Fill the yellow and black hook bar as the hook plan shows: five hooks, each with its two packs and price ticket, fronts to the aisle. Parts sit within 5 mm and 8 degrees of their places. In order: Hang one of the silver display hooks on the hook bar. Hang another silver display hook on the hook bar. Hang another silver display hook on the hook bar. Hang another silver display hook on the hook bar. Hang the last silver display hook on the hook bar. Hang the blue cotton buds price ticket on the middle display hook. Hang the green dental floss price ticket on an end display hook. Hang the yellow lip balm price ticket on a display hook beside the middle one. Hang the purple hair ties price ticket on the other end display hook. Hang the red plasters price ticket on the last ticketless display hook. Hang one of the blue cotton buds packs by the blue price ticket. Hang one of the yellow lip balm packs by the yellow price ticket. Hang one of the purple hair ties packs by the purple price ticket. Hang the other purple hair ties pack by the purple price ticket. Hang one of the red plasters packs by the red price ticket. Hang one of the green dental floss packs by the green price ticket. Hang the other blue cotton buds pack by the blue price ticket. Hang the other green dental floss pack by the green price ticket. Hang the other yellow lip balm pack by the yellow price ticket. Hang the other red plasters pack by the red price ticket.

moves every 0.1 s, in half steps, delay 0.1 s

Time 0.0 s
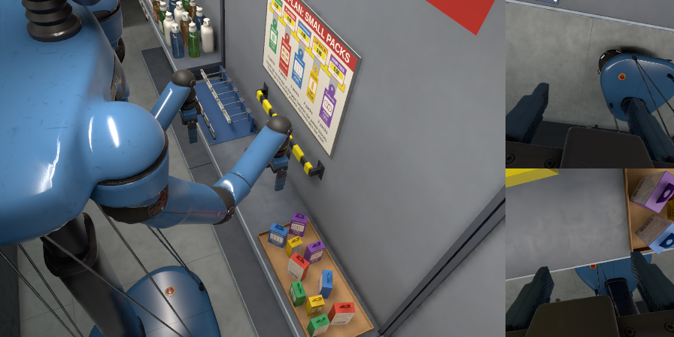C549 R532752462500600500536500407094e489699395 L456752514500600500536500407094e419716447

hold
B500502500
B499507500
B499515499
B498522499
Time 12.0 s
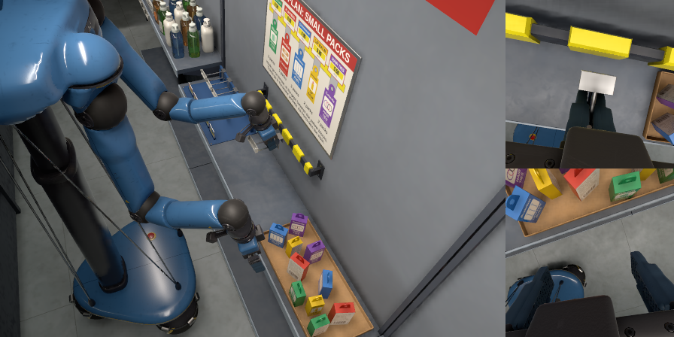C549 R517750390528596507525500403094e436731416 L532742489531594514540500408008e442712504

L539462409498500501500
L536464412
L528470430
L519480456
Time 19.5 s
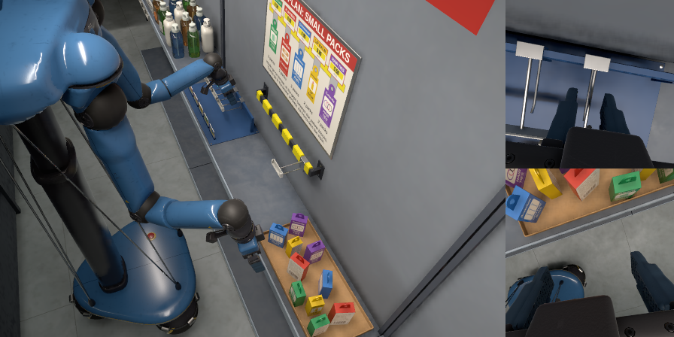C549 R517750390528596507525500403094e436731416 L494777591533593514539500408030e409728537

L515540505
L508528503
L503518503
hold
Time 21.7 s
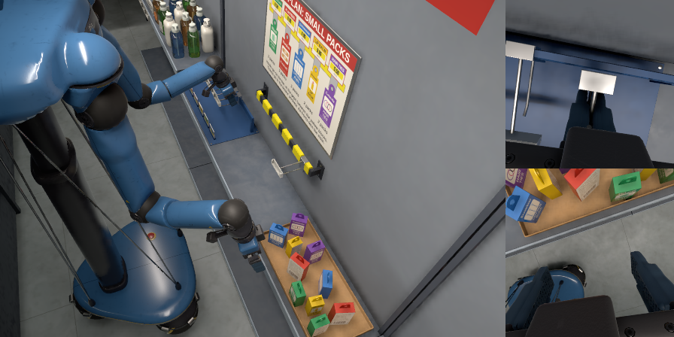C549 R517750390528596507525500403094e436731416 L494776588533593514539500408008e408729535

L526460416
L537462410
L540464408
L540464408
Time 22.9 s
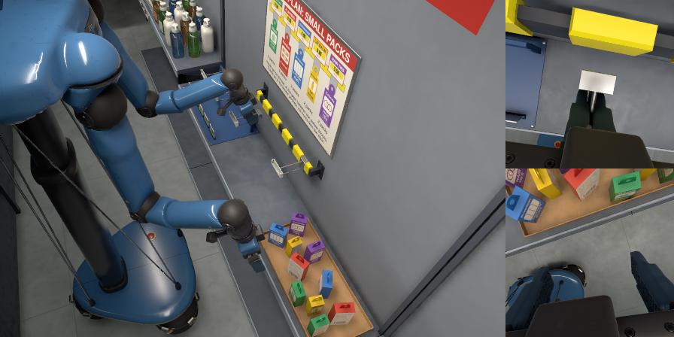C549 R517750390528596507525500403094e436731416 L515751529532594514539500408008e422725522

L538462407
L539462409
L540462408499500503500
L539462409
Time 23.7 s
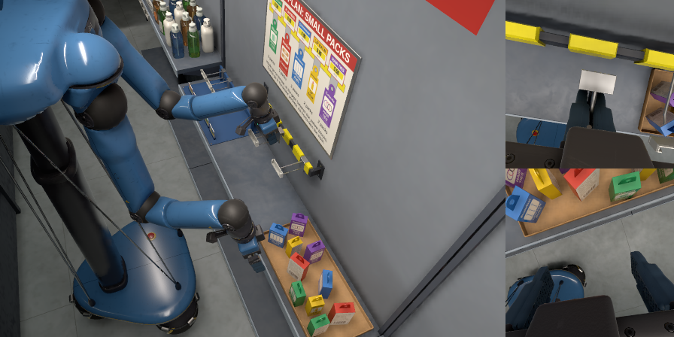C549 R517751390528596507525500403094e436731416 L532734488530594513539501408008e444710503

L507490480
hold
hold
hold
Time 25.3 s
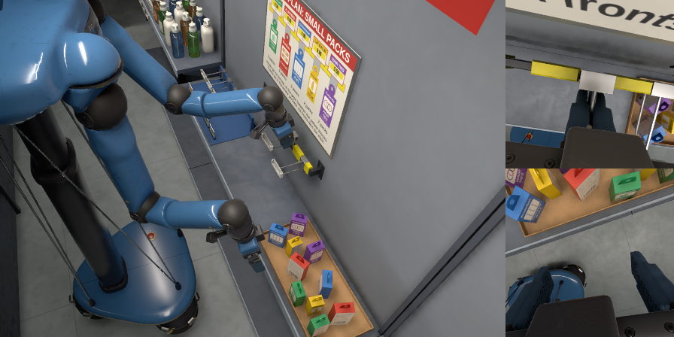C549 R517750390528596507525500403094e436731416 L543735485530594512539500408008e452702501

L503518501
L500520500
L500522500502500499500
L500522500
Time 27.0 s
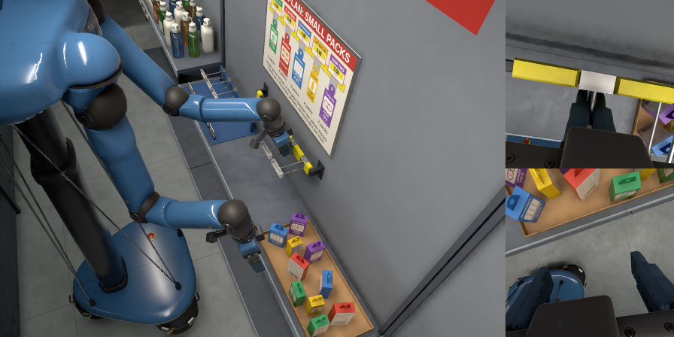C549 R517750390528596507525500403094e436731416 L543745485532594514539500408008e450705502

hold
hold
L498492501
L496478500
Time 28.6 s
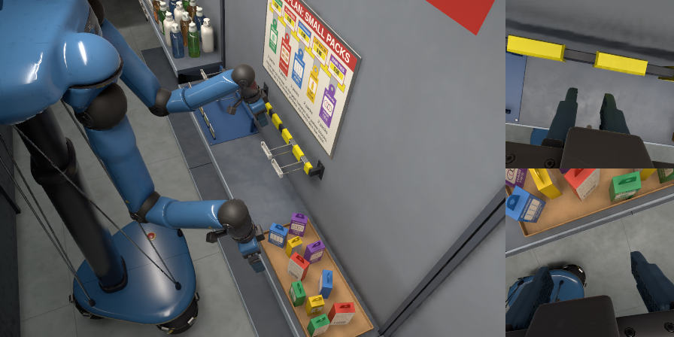C549 R517750390528596507525500403094e436731416 L522740521532594513539500408030e434719518

L459534590
L460534592
L460532592
L459532590
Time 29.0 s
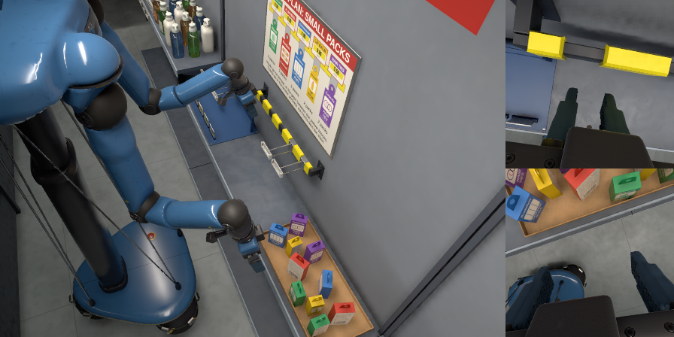C549 R517750390528596507525500403094e436731416 L513747541532594513538500408030e423725525

L459534590
L459534590
L459532590
L459534590
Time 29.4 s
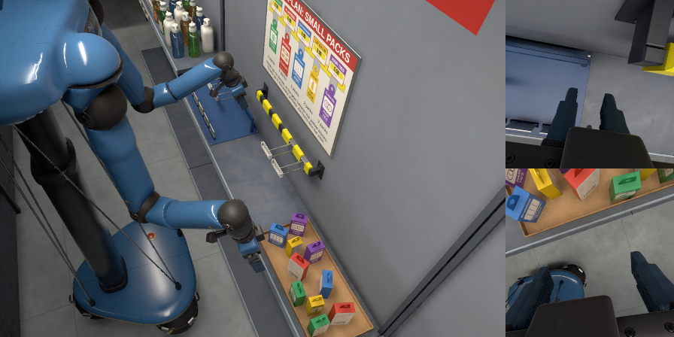C549 R517750390528596507525500403094e436731416 L505755562532594513538500408030e415727530

L459534590
L459532590
L459532590
L461532589501500497500
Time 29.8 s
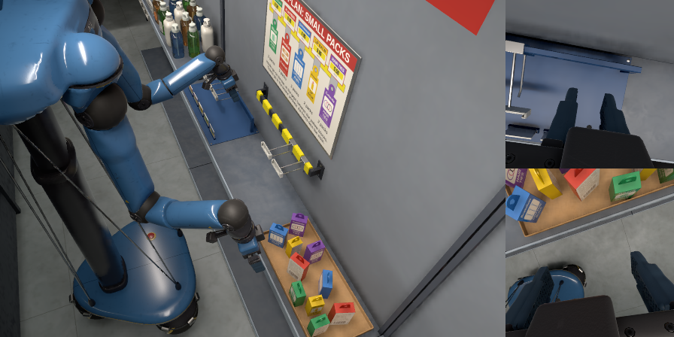C549 R517750390528596507525500403094e436731416 L496762582532594513538500408030e410728534

L461532589
L458532588
L465528574
L476518553
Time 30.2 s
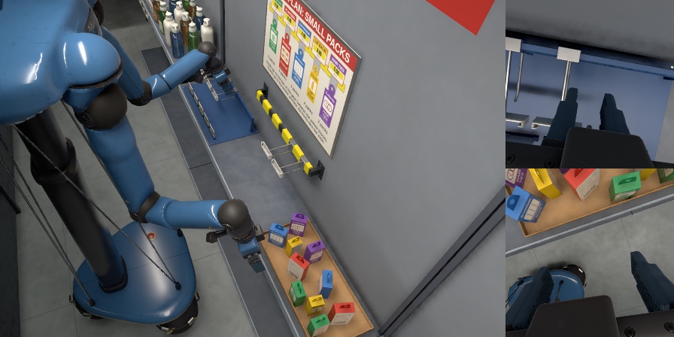C549 R517750390528596507525500403094e436731416 L487770602533593513538499408030e409728540

L486508529
L494504511
L499500503
hold
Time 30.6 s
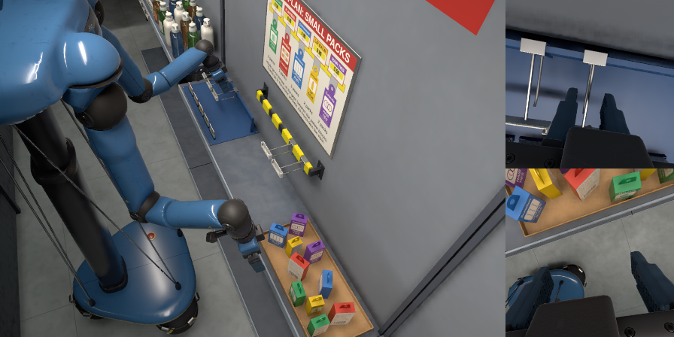C549 R517750390528596507525500403094e436731416 L484772607533593513538500408030e409727543

hold
L505510502
L510524504500498500500
L518538508
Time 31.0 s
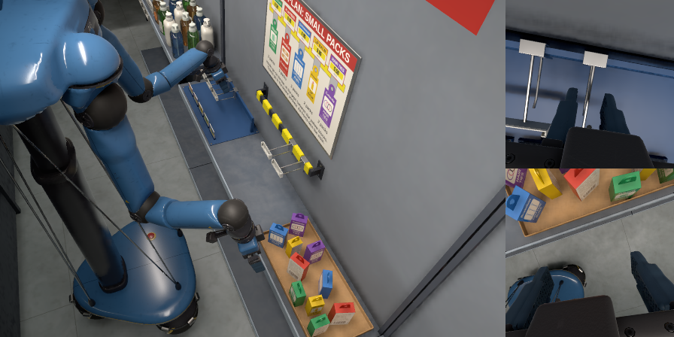C549 R517750390528596507525500403094e436731416 L485774608533593514539500408030e409727543

L523548510
L521548509501500502500
L516540507
L508528503
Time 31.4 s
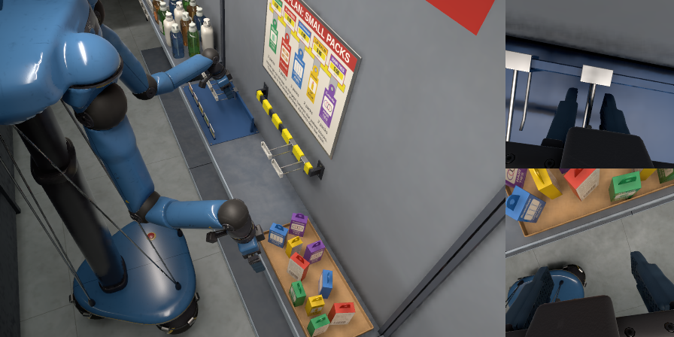C549 R517750390528596507525500403094e436731416 L490784610532594514539500408030e413725546

L503516501
L502506499
hold
L500500500
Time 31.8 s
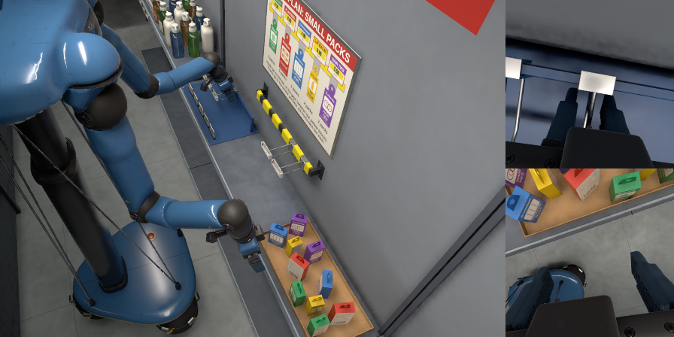C549 R517750390528596507525500403094e436731416 L491787610532594514539500408030e414724547

L498500501500500500470
hold
hold
hold
hold
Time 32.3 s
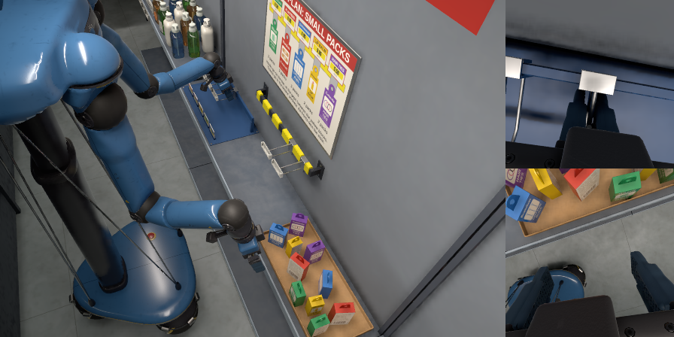C549 R517750390528596507525500403094e436731416 L491787610532594514539500408009e414725547

hold
L500498500
L500492500
L500484500
L497472499
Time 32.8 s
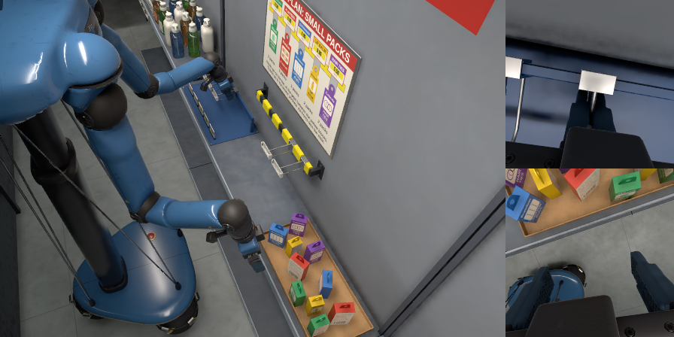C549 R517750390528596507525500403094e436731416 L491787610532594514539500408008e414724547

L493462494
L480456482
L471452466
L485454446
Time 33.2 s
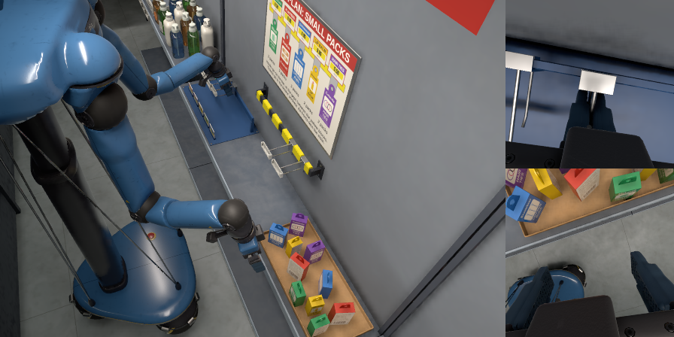C549 R517750390528596507525500403094e436731416 L489779608532593514539500408008e412726545

L506456429
L525460417
L537464410
L541464410
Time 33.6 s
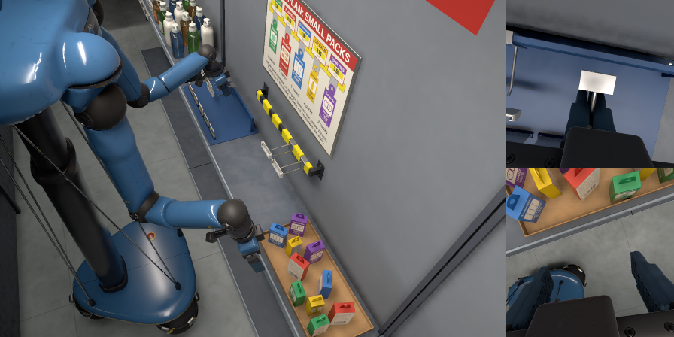C549 R517750390528596507525500403094e436731416 L489769593533593515539501408008e407729537

L539464409498500501500
L539464409
L539462409
L539462409
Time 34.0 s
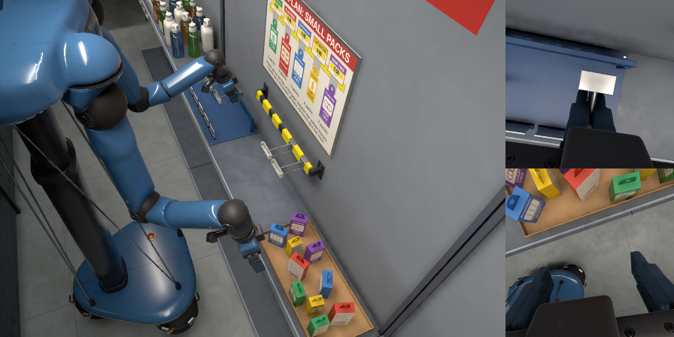C549 R517750390528596507525500403094e436731416 L497761573532594515540501408008e409729532

L540462408
L541462410498500501500
L539462411
L539464409
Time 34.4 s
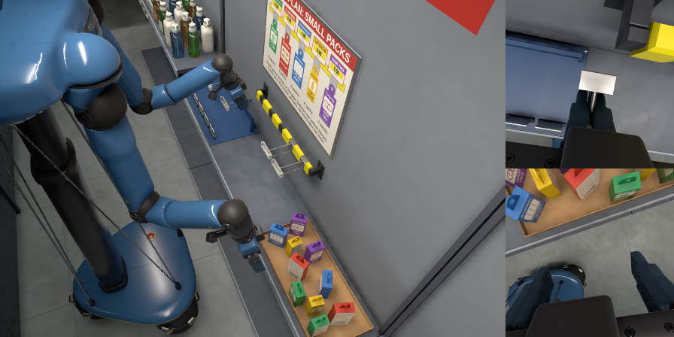C549 R517750390528596507525500403094e436731416 L506753553532594514540501408008e415728528

L539464409
L539462411498502501500
L539462411
L539462409
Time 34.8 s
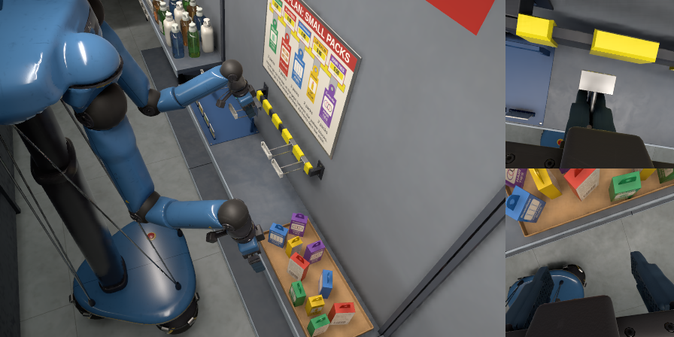C549 R517750390528596507525500403094e436731416 L514745532532594514539500408008e424724523

L539462409
L538462411
L535464417499500503500
L528472435
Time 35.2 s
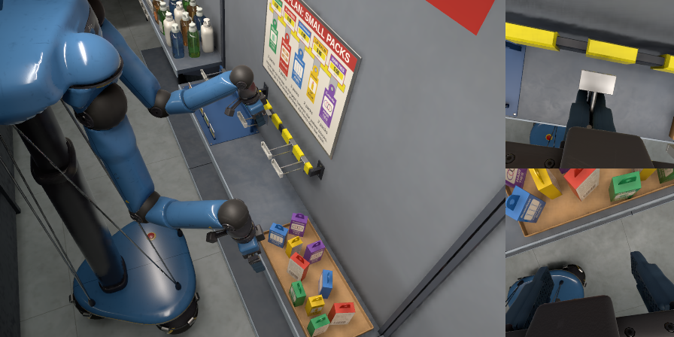C549 R517750390528596507525500403094e436731416 L523736512531594513539500408008e435719515

L520482458
L507492480
L500496496499500498500
hold
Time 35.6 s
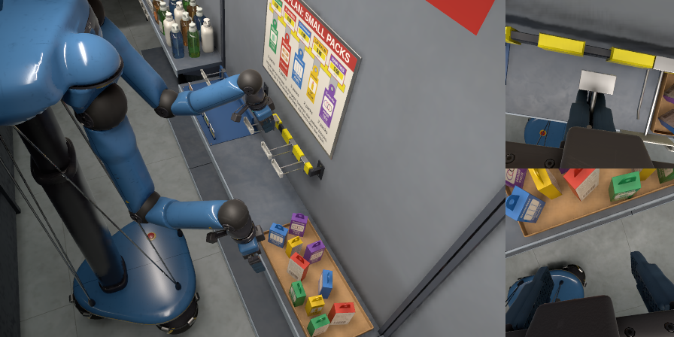C549 R517751390528596507525500403094e436731416 L527732502530594513539500408008e441714510

hold
L509498505
L519496510
L529496512501500502500
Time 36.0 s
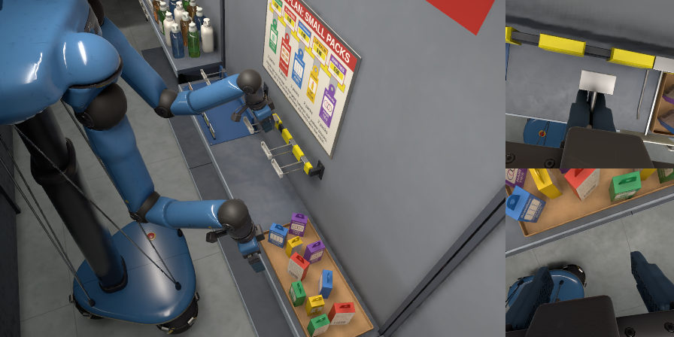C549 R517750390528596507525500403094e436731416 L528732502531594513539500408008e441714510

L532498515
L522506511
L509514505
L503518503
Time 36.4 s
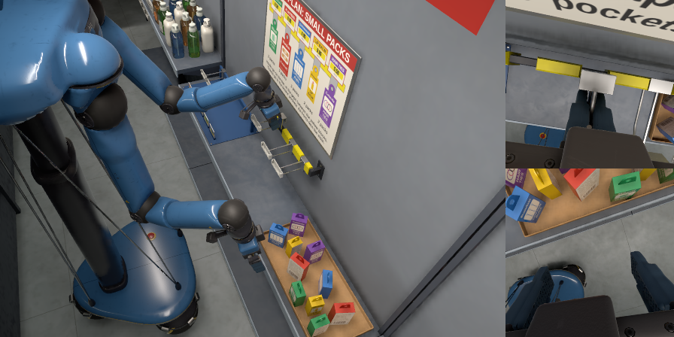C549 R517751390528596507525500403094e436731416 L534732505530595513539501408008e445711511

L501518502
L500518500
L502518499
L503520501
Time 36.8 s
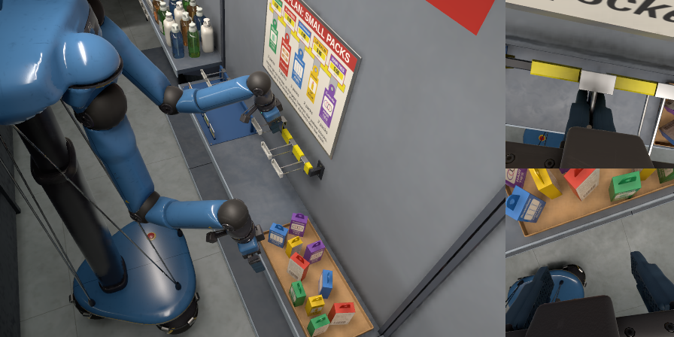C549 R517750390528596507525500403094e436731416 L534737505530594513539501408008e444712511

L501520502
L498522501499500498500
L500524500
L500520500501500497500
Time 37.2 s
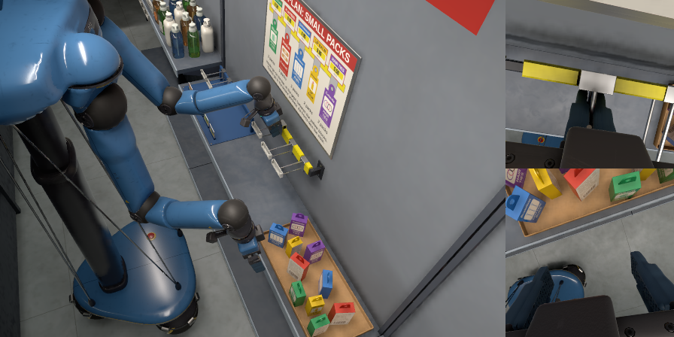C549 R517750390528596507525500403094e436731416 L535741505530594513539500408008e443713512

L500512500
hold
hold
hold
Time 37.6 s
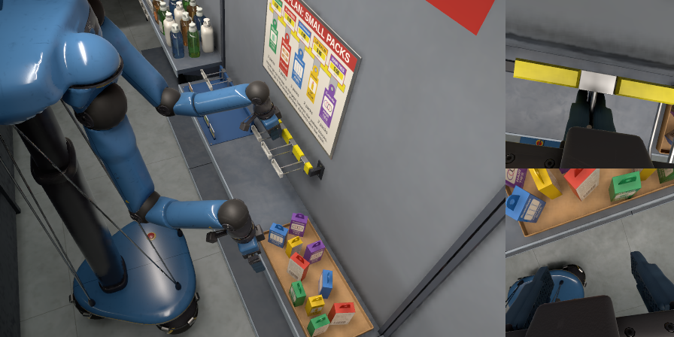C549 R517750390528596507525500403094e436731416 L535745505531594514539500408008e441714512

L500500500500500500522
hold
hold
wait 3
L498492501
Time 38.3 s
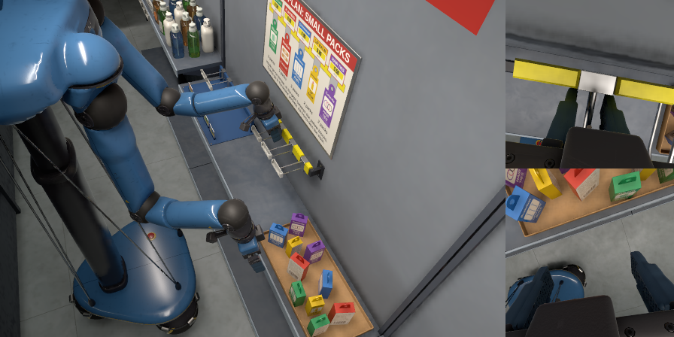C549 R517750390528596507525500403094e436731416 L535745505531594514539500408030e441714512

L496480500
L493460499
L488440498
L479442513
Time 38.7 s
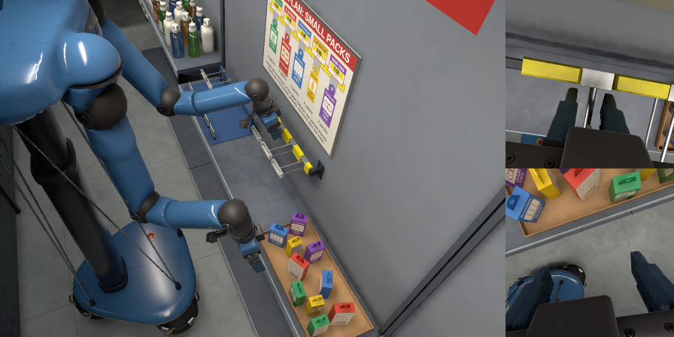C549 R517750390528596507525500403094e436731416 L534740505532594514539500408030e442713511

L467460537
L458484560
L452506578
L452520589
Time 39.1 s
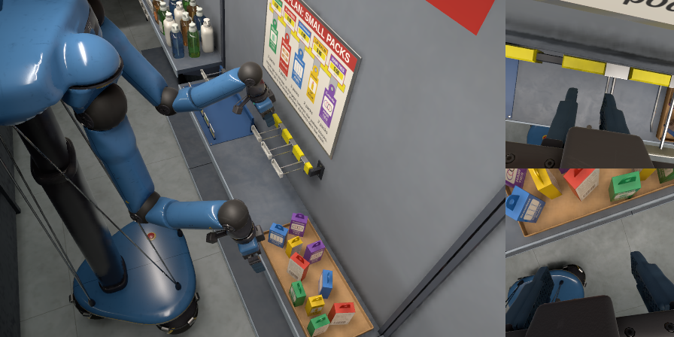C549 R517751390528596507525500403094e436731416 L527731512532594514539500408030e440715515

L456528589
L458532588
L460534587
L461532589
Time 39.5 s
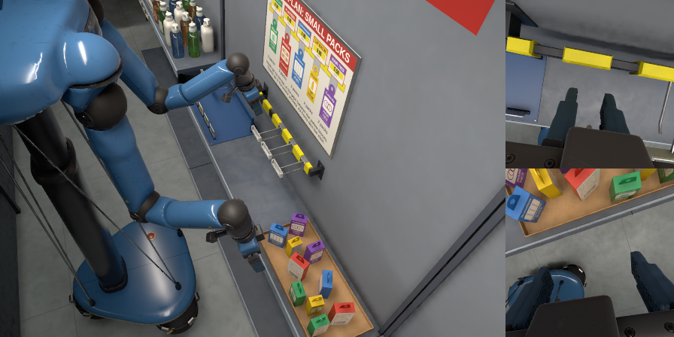C549 R517750390528596507525500403094e436731416 L517737532532594513539500408030e430722523

L459532590
L459532590
L459534590502500499500
L459534590
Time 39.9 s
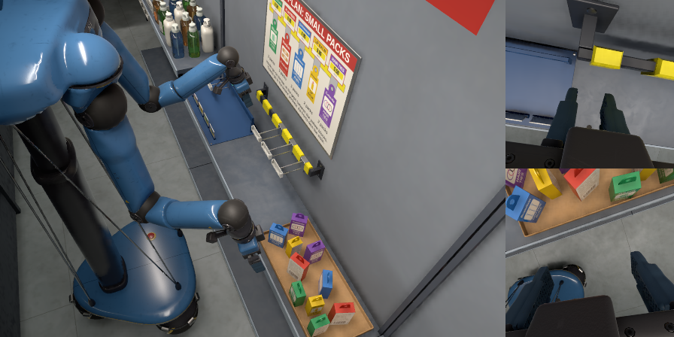C549 R517750390528596507525500403094e436731416 L509744552531594513539500408030e421725529

L458534588
L460532587
L461532589
L459534590
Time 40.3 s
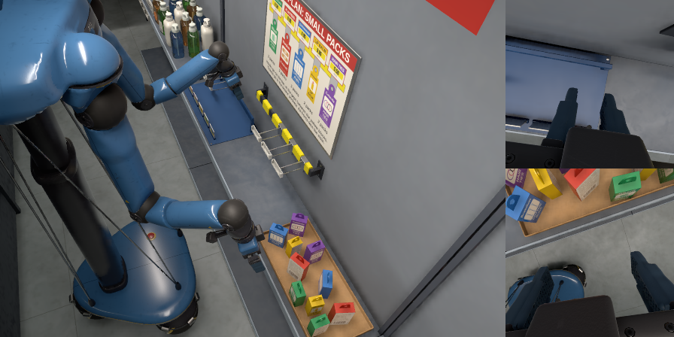C549 R517750390528596507525500403094e436731416 L500752573532594514539500408030e414727534

L458534588
L458532588501500497500
L461530589
L459532590
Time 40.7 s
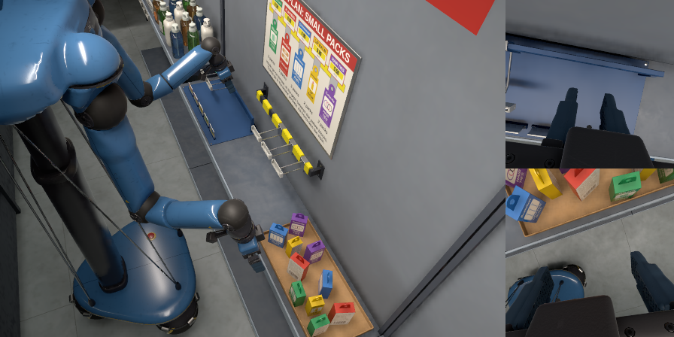C549 R517750390528596507525500403094e436731416 L491759593533594513539500408030e410727539

L459532590
L461532589
L460532587
L465528574
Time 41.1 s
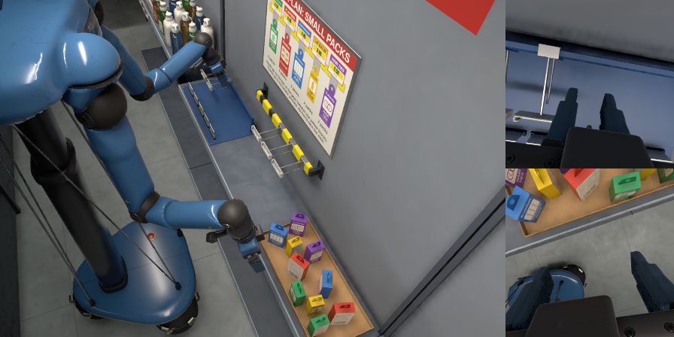C549 R517750390528596507525500403094e436731416 L482767613533593514538500408030e410726546

L475518551
L486508529
hold
hold
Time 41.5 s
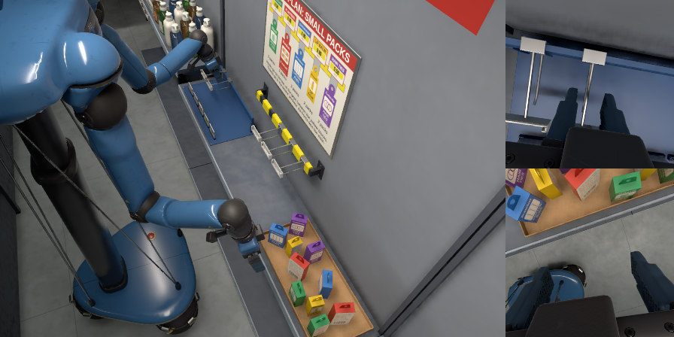C549 R517750390528596507525500403094e436731416 L477772625533593514539500408030e410724553

hold
L500500500
L503506501
L508516503
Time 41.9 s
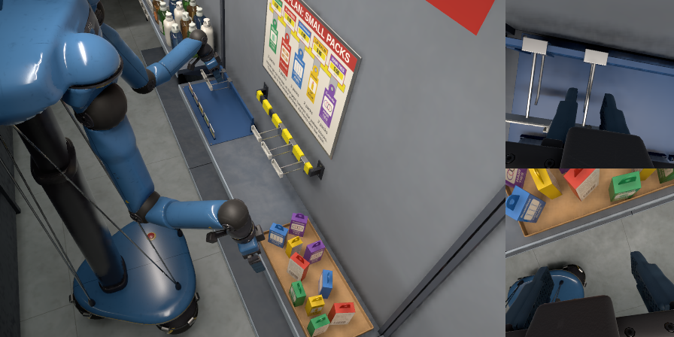C549 R517750390528596507525500403094e436731416 L477771625533593514539500408030e410724553

L516532507
L522546511500498500500
L523550508
L518546508
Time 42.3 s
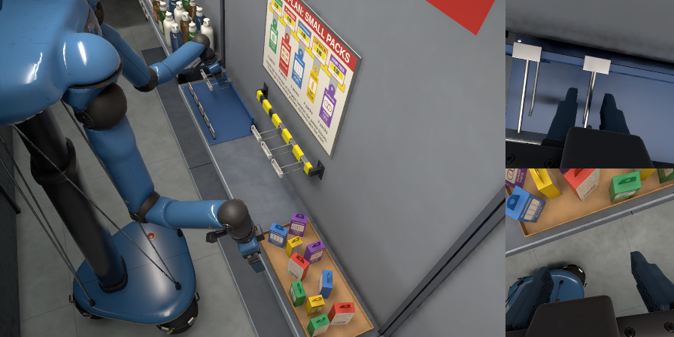C549 R517750390528596507525500403094e436731416 L480778627533593514539500408030e412722555

L511534506
L505522502
L503512501
hold
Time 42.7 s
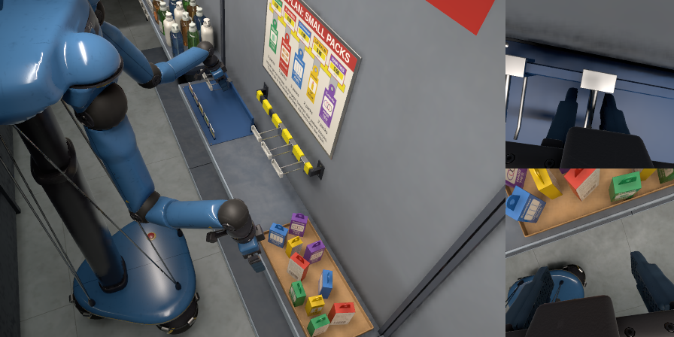C549 R517750390528596507525500403094e436731416 L483787628533593514539500408030e415720557

hold
L500500500500500500470
hold
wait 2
L499498498
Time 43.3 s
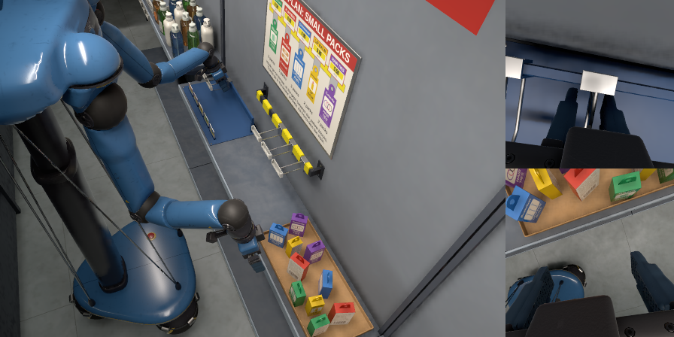C549 R517750390528596507525500403094e436731416 L483787628533593514539500408026e415720557

hold
hold
L500492500
L499484498
